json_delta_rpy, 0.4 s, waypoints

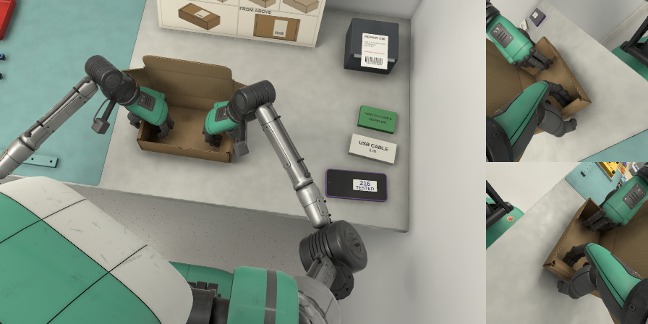R 465 -105 827, 2 -27 -96, 3 96 -27, 41, tips 15 23 124, 25 80 126, 6 77 126, -10 40 67, -21 39 59. L 471 95 826, 3 24 -97, 2 97 24, 38, tips 15 -23 124, 24 -80 126, 6 -72 126, -10 -40 67, -21 -39 59. Base. Camera 49 -169 1829, 34 2 -94, 14 -99 3

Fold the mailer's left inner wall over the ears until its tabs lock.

{"right": {"position": {"x": -0.4, "y": -1.9, "z": -1.3}, "grip": 0.34, "thumb": {"thumb_x": -0.1, "thumb_y": 0.1, "thumb_z": 0.0}, "index": {"index_x": -0.8, "index_y": -7.4, "index_z": -1.0}, "middle": {"middle_x": 0.1, "middle_y": -8.7, "middle_z": -2.2}, "ring": {"ring_x": -0.1, "ring_y": 0.0, "ring_z": 1.1}, "little": {"little_x": 0.6, "little_y": -0.3, "little_z": 0.2}}, "left": {"position": {"x": 0.1, "y": 1.3, "z": -1.6}, "rotation": {"roll": -0.1, "pitch": 0.1, "yaw": 0.2}, "grip": 0.35, "thumb": {"thumb_x": 0.2, "thumb_y": 0.5, "thumb_z": 0.1}, "index": {"index_x": -1.0, "index_y": 7.9, "index_z": 0.1}, "middle": {"middle_x": 0.0, "middle_y": 0.7, "middle_z": 0.0}, "ring": {"ring_x": 0.7, "ring_y": 0.8, "ring_z": 0.6}, "little": {"little_x": 0.2, "little_y": 0.0, "little_z": 0.7}}, "base": {"forward": 0.0, "left": -0.1, "turn_left": 0.0}}
